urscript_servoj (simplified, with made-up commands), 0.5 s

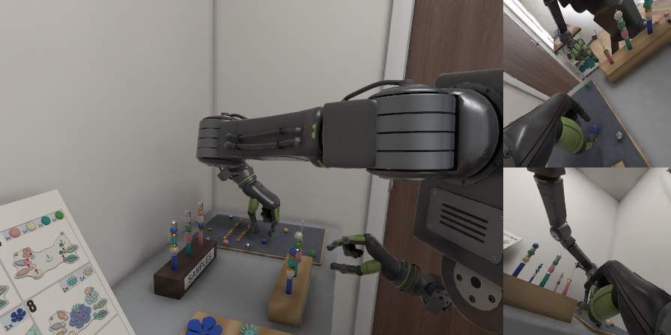R joints 9 21 -67 97 29 31 -3, 315 137 60, 41 87 -26, 27 16 95, 15, tips 15 26 125, 15 68 125, 7 43 74, -10 40 66, -22 39 60. L joints 81 38 -99 55 128 -85 -110, 507 254 49, -1 0 -100, 51 86 0, 13, tips 15 -27 125, 15 -67 126, 6 -43 74, -10 -40 66, -21 -39 60. Torso joints 473. Base. Camera -271 478 404, 95 -23 -21, -22 -97 3
right: servoj([0.1493, 0.3632, -1.1679, 1.6940, 0.5014, 0.5385, -0.0506])
right: rq_move(216)
right: set_thumb([0.015, 0.026, 0.125])
right: set_index([0.015, 0.068, 0.125])
right: set_middle([0.007, 0.043, 0.074])
right: set_ring([-0.010, 0.040, 0.066])
right: set_little([-0.022, 0.039, 0.060])
left: servoj([1.4110, 0.6631, -1.7284, 0.9638, 2.2374, -1.4881, -1.9193])
left: rq_move(220)
left: set_thumb([0.015, -0.027, 0.125])
left: set_index([0.015, -0.067, 0.126])
left: set_middle([0.006, -0.043, 0.074])
left: set_ring([-0.010, -0.040, 0.066])
left: set_little([-0.021, -0.039, 0.060])
set_torso([0.473])
set_base([0.000, 0.000, 0.0000])

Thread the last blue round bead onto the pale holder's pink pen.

right: set_index([0.015, 0.068, 0.126])
right: set_little([-0.021, 0.039, 0.060])
left: servoj([1.3592, 0.6356, -1.7182, 0.9182, 2.2233, -1.4640, -1.9524])
left: set_index([0.015, -0.066, 0.126])
left: set_ring([-0.009, -0.040, 0.066])
